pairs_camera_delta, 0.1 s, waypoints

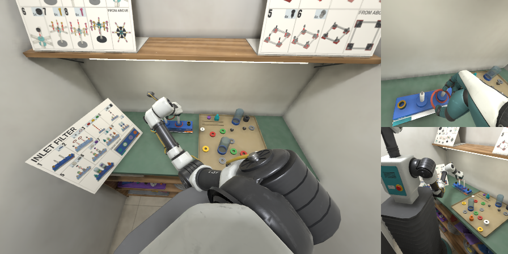R -120 -76 771, -29 42 86, 61 -61 51, 26, tips 15 17 124, 15 71 125, 6 45 63, -10 43 56, -22 41 51. Base. Head -38 50. Camera 720, 0 -64 -77

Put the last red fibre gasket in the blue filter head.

position x=-36 y=-20 z=+31 rotation rx=+0.2 ry=-1.7 rz=-1.8 grip=-16 thumb thumb_x=+1 thumb_y=+13 thumb_z=-2 index index_x=+1 index_y=-13 index_z=-3 middle middle_x=+0 middle_y=+0 middle_z=+0 ring ring_x=+0 ring_y=+0 ring_z=+0 little little_x=+0 little_y=+0 little_z=+0 | base forward=+0 left=+0 turn_left=+0.0 | head pan=+0.2 tilt=+0.0
